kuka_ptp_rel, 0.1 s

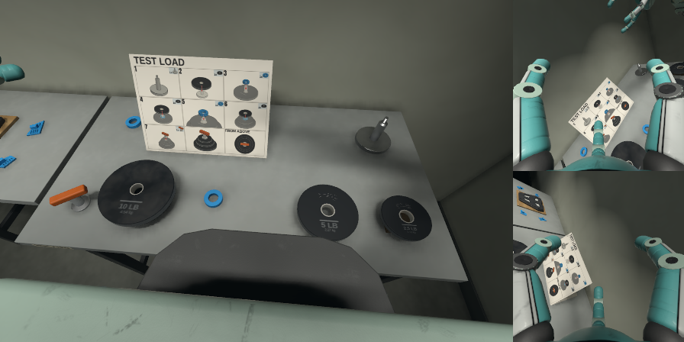R joints 86 40 -40 131 -134 77 -77, 467 -39 568, 62 77 -16, 79 -60 13, 117, tips 0 -67 146, 57 33 147, -57 33 147. L joints 7 63 64 142 -89 81 -100, 305 300 528, 74 -66 -7, -67 -75 -1, 142, tips 0 82 147, 71 -41 147, -71 -41 147. Torso joints 422. Base. Head 5 56. Camera 95 7 625, 55 4 -83, 8 -100 0

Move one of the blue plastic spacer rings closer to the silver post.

R: PTP_REL {A1 -1.36, A2 -1.02, A3 -1.40, A4 1.15, A5 -1.65, A6 1.59, A7 3.21}
R: GRIP(99.6)
R: SET_thumb({thumb_x 0.0, thumb_y 1.3, thumb_z -0.4})
R: SET_index({index_x -3.6, index_y -2.4, index_z -0.4})
R: SET_middle({middle_x 3.6, middle_y -2.5, middle_z -0.4})
